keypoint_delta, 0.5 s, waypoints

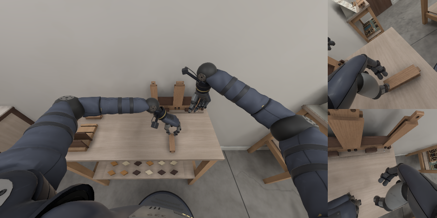R 152 435 400, -33 88 -34, 62 47 63, 34, tips 15 23 124, 23 72 125, 6 71 126, -10 40 66, -21 39 60. L 47 560 332, 0 99 -11, -100 0 -1, 16, tips 15 -32 124, 24 -63 125, 6 -63 126, -10 -40 66, -21 -39 59. Base. Head 12 47. Camera 617, 0 73 68, 100 0 0

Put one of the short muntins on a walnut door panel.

R500500500497498497503502503t500500500i500500500m500500500l500500500 L499539500474500501527500502t500514500i500487500m500487499r500500499l500500500 B500500500 E501500
